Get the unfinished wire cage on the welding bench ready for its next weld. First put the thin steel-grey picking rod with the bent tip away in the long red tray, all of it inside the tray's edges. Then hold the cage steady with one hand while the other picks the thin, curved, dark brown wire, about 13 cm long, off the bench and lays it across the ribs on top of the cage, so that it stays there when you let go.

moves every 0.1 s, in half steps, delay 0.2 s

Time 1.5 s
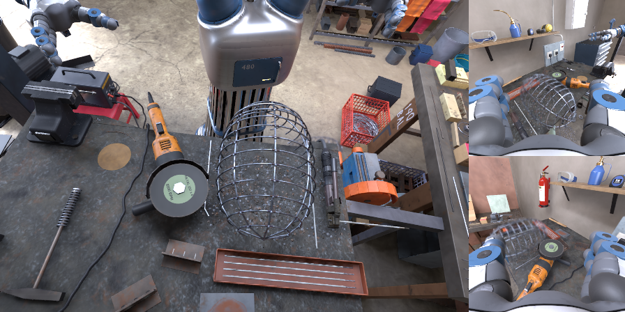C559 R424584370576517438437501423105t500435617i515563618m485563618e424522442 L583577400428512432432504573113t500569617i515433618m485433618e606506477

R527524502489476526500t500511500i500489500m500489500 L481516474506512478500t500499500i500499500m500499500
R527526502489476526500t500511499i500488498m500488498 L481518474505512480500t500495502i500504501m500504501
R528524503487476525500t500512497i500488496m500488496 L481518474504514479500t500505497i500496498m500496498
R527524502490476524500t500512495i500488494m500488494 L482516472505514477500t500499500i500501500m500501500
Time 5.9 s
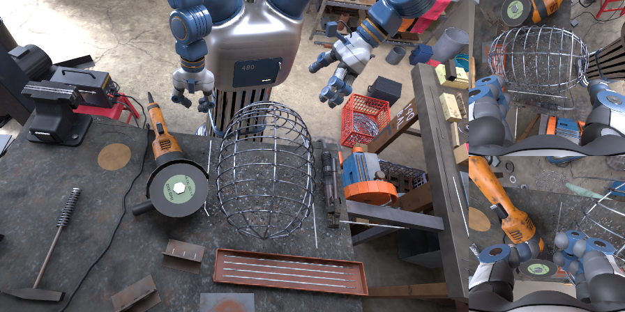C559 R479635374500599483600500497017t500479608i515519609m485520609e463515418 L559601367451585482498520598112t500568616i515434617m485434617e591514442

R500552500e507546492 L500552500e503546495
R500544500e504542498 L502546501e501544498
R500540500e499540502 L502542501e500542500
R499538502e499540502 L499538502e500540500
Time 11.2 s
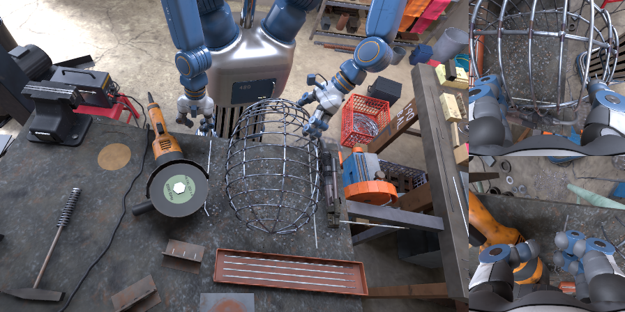C559 R479658374500599483600500497017t500479608i515519609m485520609e463538419 L560635368451585481497520598115t500568616i516431617m486431617e594541439

hold
R509514496503500499500
R520528494507500500500
R527536491512502500500
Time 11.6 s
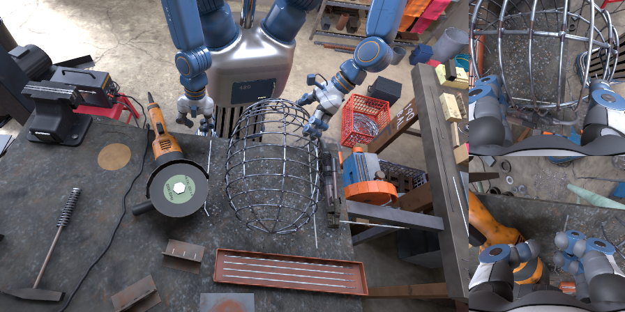C559 R480660373500599484600500497017t500479608i515519609m485520609e464538417 L560634368451585481497520598115t500570616i515431617m485432617e594541439

R531540488512502500500
R531542488512500500500
R529542492512500500500
R523536493510500499500
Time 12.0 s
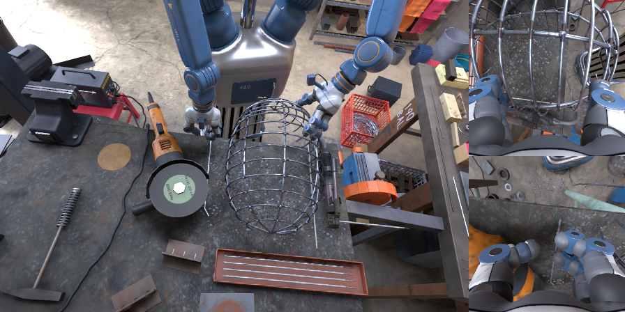C559 R486668371499600493600500496017t500479608i515519609m485520609e467546407 L560634368451585481497520598115t500570616i515431617m485432617e594541439

R515528495507500500500
R509522496
R505520499503500499500
R504518500
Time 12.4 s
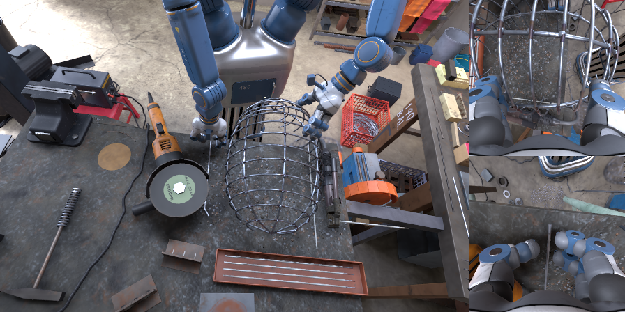C559 R490675369500600498600500496017t500479608i515519609m485520609e469553401 L560635368451585481497520598115t500570616i515431617m485432617e594541439

R502518501
R502518501500500500500
R502516501
R502510501
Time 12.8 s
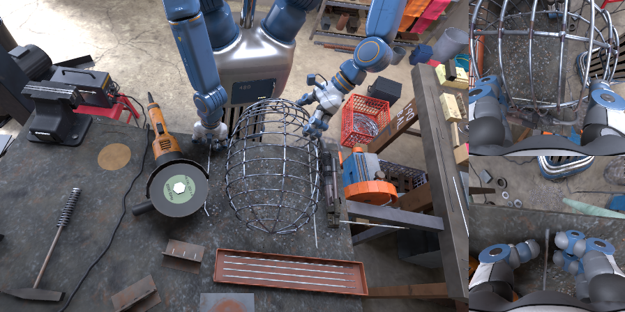C559 R490679369500600499600500496017t500479608i515519609m485520609e470556398 L560634368451585481497520598115t500570616i515431617m485432617e594541439

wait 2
Rt500502501i500497500m500497500
R502502501501500498500t500504501i500495500m500495500
hold
Rt500504500i500495500m500495500
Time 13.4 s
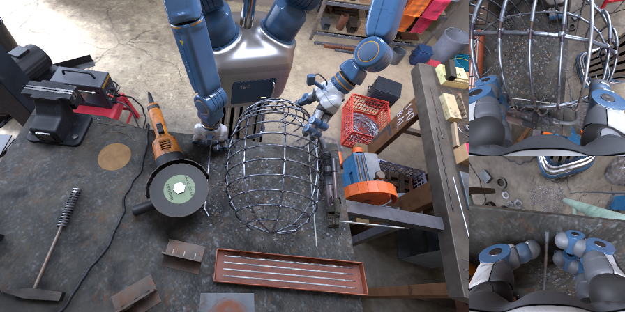C559 R491680369500600499600500496015t500480607i515518609m485519609e470556398 L560634368451585481497520598115t500570616i515431617m485432617e594541439

Rt500504501i500494503m500494502
Rt500504500i500494502m500494502
Rt500504501i500493501m500493502
Rt500505500i500495500m500494500
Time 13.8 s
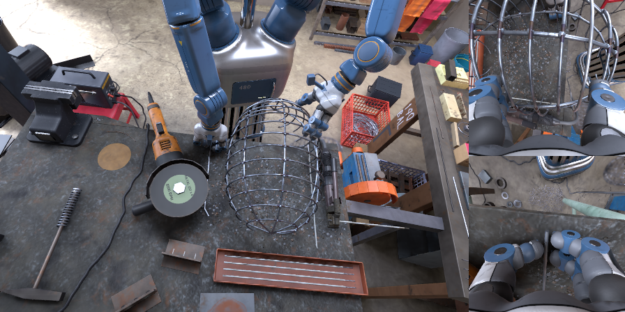C559 R491680369500600500600500496005t500486607i515512611m485513611e470557398 L560634368451585481497520598115t500570616i515431617m485432617e594541439

Rt500505500
Rt500501499i500499500m500499500
Rt500501498i500499499m500499499
hold
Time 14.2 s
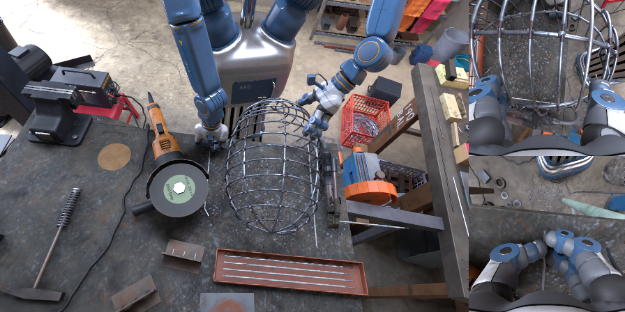C559 R491680369501600499600499496000t500490608i515507611m485507611e470556398 L560634368451585481497520598115t500570616i515431617m485432617e594541439

Rt500503499i500498499m500498499
R498502503
R498500515
R497498531t500502499
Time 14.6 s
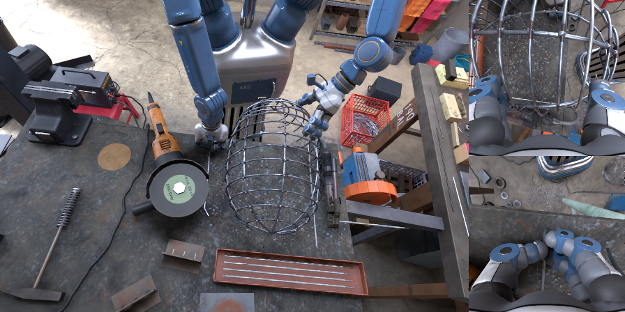C559 R491680369500600499600499496000t500490607i515507611m485507611e470556398 L560634368451585481497520598115t500570616i515431617m485432617e594541439

R500498547i500497498
R501500557m500497498
R501500559
R503500558
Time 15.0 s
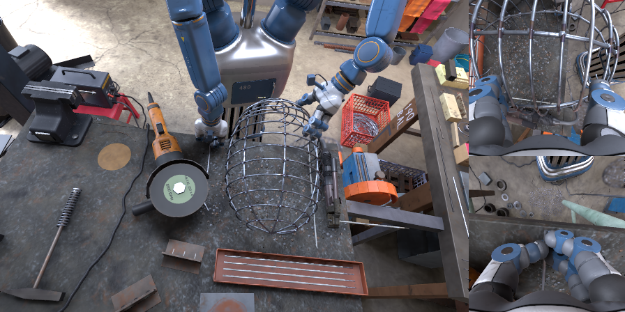C559 R491680378500600500600500496000t500490608i515507611m485507611e474553400 L560634368451585481497520598115t500570616i515431617m485432617e594541439

R502500548
R501502538
R499502521t500501500i500499500m500499500
Rt500499500i500501500m500501500
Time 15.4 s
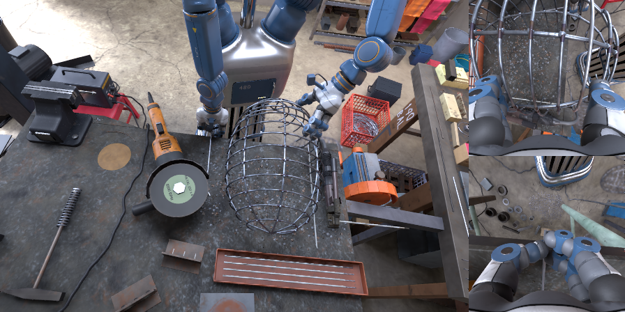C559 R491680388500600500600500496000t500490608i515507611m485507611e482550402 L560634368451585481497520598115t500570616i515431617m485432617e594541439

Rt500498500i500501501m500502501
Rt500497500i500502501
Rt500497500i500504499m500504500
Rt500493500i500508498m500510500
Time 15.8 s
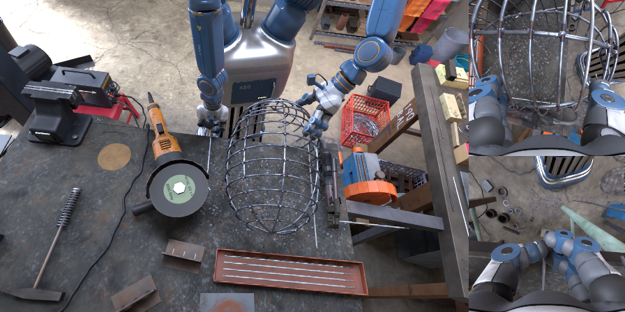C559 R491680389500600500600500496000t500489608i515507611m485507611e483550402 L560635368451585481497520598115t500570616i515431617m485432617e594541439

Rt500490500i500512500m500513498
Rt500492500i500510499m500510498
Ri500506500m500506499
Rt500498500m500502500
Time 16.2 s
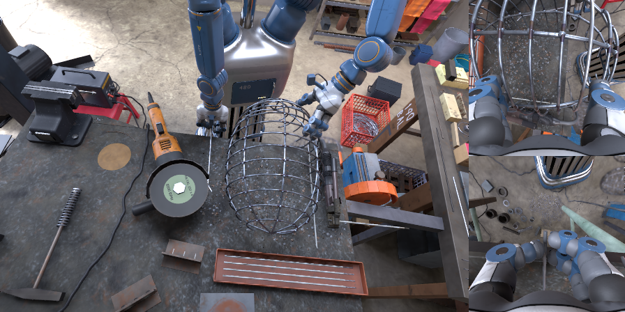C559 R491680389500600500600500496010t500482608i515514610m485515610e483550402 L560634368451585481497520598115t500570616i515431617m485432617e594541439

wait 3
Rt500498502i500503501m500502502
Rt500487509i500514508m500513508
Rt500469513i500532512m500532512
Rt500457508i500544508m500544508
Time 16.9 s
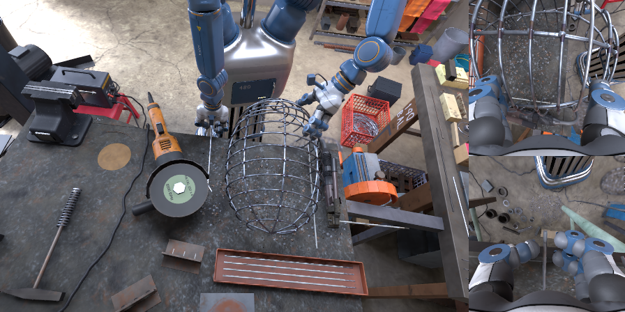C559 R491680389500600500600500496018t500478609i515519610m485520610e483550402 L560634368451585481497520598115t500570616i515431617m485432617e594541439

Rt500461501i500541501m500541501
hold
Rt500485495i500515496m500515496
hold
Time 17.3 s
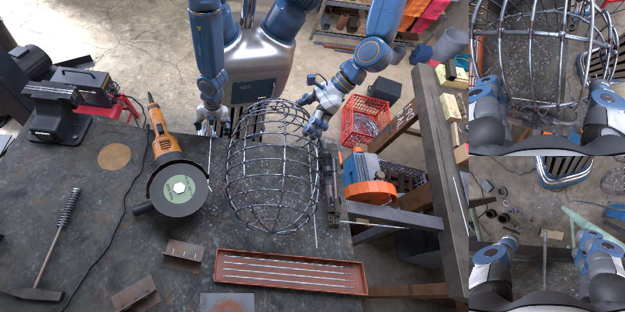C559 R491680389500600500600500496106t500435619i515564620m484564620e483550402 L560634368451585481497520598115t500570616i515431617m485432617e594541439

hold
Rt500503500i500495500m500495500
Rt500511500i500489500m500488500
Rt500512500i500489499
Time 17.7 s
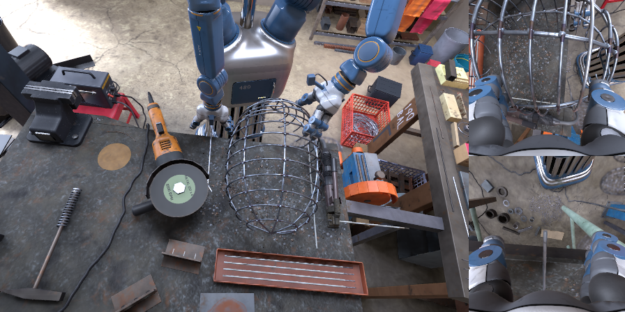C559 R491680389500600500600500496115t500429616i515571618m484571618e483550402 L560634368451585481497520598115t500570616i515431617m485432617e594541439

R500500500497500501500t500510500i500491499m500491499
Rt500510499i500491499m500491499
R500498500497498501500t500510499i500490499m500490499
R500498500496498500500t500511500i500489500m500489500
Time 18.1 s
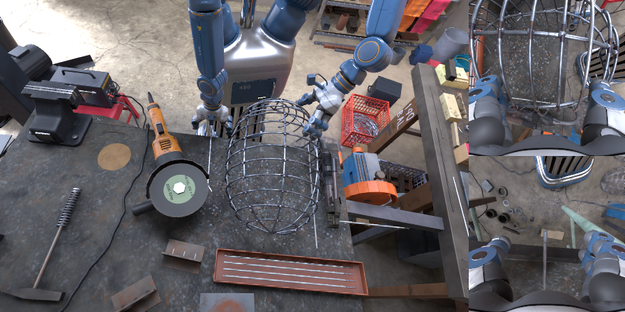C559 R491680389500600499600500496095t500441616i515558618m484558618e485550403 L560634368451585481497520598115t500570616i515431617m485432617e594541439

R500500500496500500500t500511500i500488500m500489500
R500500500496500500500t500512500i500488500m500488500
R498500499496500500500t500512500i500488500m500488500
R498500499495500501500t500512500i500488500m500488500
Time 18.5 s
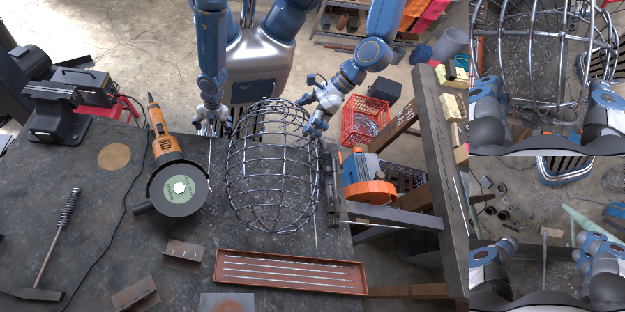C559 R491680389500600496600500497071t500452616i515546618m484546618e490549403 L560634368451585481497520598115t500570616i515431617m485432617e594541439

R500500500495500501500t500512500i500488500m500488500
R501500498495498501500t500513500i500488500m500487500
R499498497496498500500t500513500i500487500m500487500
R498498499496500500500t500513500i500487500m500487500
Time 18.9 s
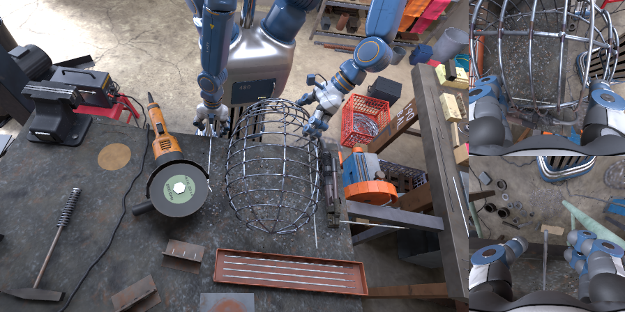C559 R491680389500600492600500497045t500466616i515534618m484534618e498550405 L560634368451585481497520598115t500570616i515431617m485432617e594541439

R498500499493500500500t500504499i500497499m500496499
Rt500511495i500491496m500490496
R500500500496500500500t500503499i500495499m500495499
R499498497496500500500t500507497i500494498m500494498
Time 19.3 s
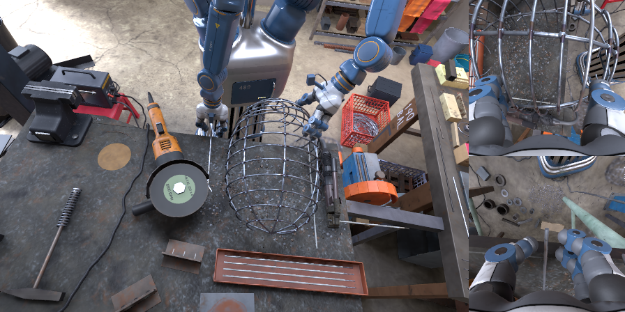C559 R491680388500599488600500498022t500478615i515523617m484522617e503551406 L560634368451585481497520598115t500570616i515431617m485432617e594541439

R498498499495498501500t500511494i500490496m500490496
R500500500t500499502i500499501m500500501
R500500500497500501500t500501499i500498499m500498499
Rt500494504i500504503m500504503
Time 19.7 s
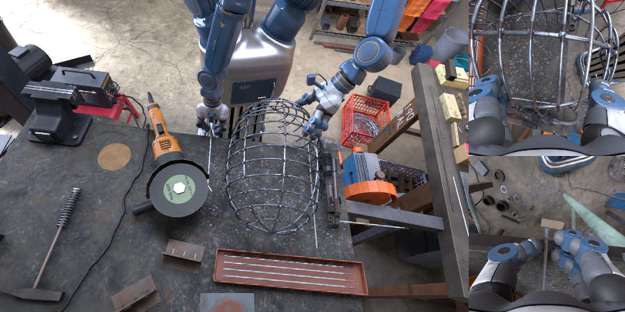C559 R491680388500599485600500498005t500487612i515515615m484514615e508551407 L560634368451585481497520598115t500570616i515431617m485432617e594541439

R497500501497500501500
hold
R502498501498500499500i500501501
hold
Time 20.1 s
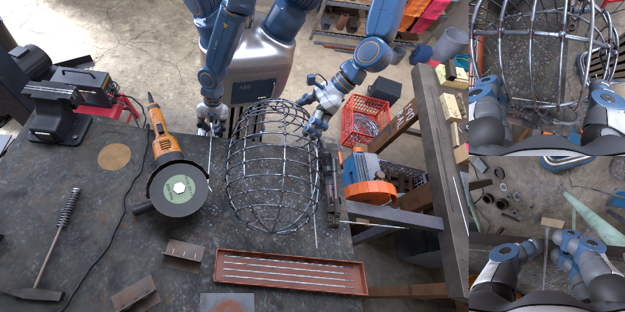C559 R491680388499599483600500498013t500482615i515518617m484517617e510552407 L560634368451585481497520598115t500570616i515431617m485432617e594541439

R500500500
hold
Rt500499500
hold
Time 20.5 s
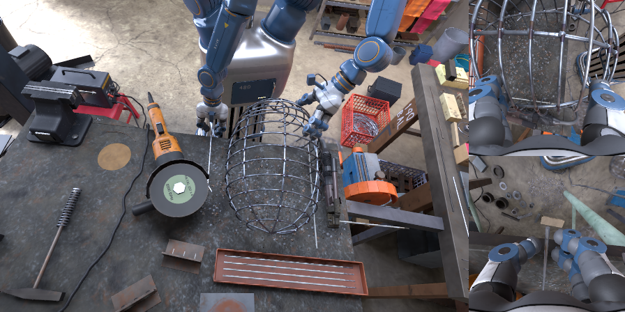C559 R491680388500598483600500498015t500481616i515518617m484518617e510552407 L560634368451585481497520598115t500570616i515431617m485432617e594541439

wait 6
Rt500504500i500495500m500495500
hold
Rt500504500i500494500m500494501
Rt500505500i500493502m500493502
Rt500505500i500493502m500493501
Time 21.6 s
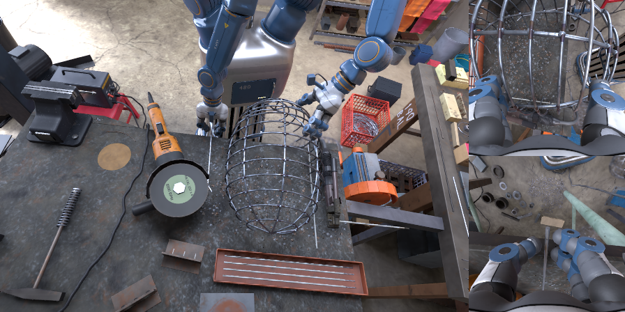C559 R491680388500598483600500498010t500483616i515515618m484515618e510552407 L560635368451585481497520598115t500570616i515431617m485432617e594541439

Rt500505500i500493500m500493499
Rt500505500m500494498
Rt500507495i500492496m500492496
Rt500515488i500486491m500485491
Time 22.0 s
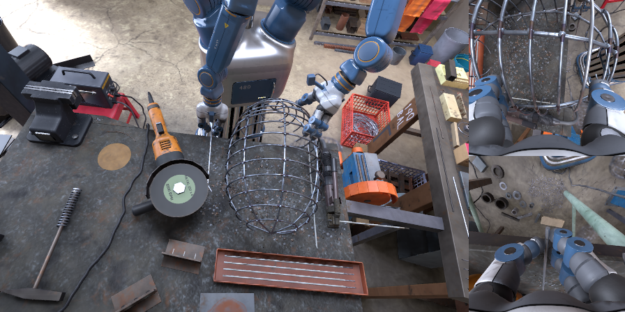C559 R491680388500598483600500498001t500487617i515510620m484511620e510552407 L560634368451585481497520598115t500570616i515431617m485432617e594541439

Rt500520482i500480486m500479486
Rt500519484
Ri500481488m500479487
Rt500517486
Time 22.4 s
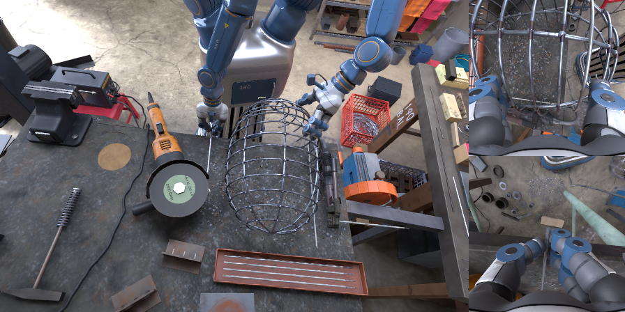C559 R491680388500598482600500498000t500489614i515509619m484510620e510552407 L560635368451585481497520598115t500570616i515431617m485432617e594541439

hold
hold
R499496502
R499492502
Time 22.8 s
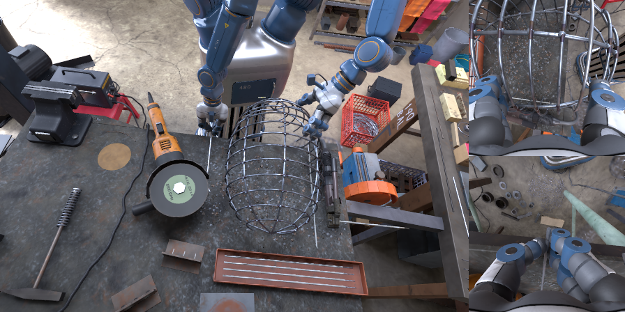C559 R491680388500598482600500498000t500489614i515509620m484510620e510552407 L560634368451585481497520598115t500570616i515431617m485432617e594541439

R500486500
R500482500500498500500
R499480502500496500500
R499480502m501479486
